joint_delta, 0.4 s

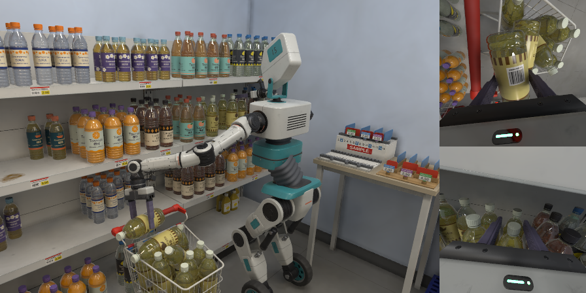R joints 46 45 -12 121 38 -72 26, 611 -280 1138, 97 15 -21, 16 -99 0, 60. L joints -23 71 23 53 -119 89 -112, 153 773 702, -30 7 -95, -90 -34 26, 81. Torso joints 279. Base. Camera -947 1375 1423, 70 -66 -28, -68 -73 3

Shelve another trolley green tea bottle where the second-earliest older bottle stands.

R496502503500501502500500 L358507685599451566536490 B500500500
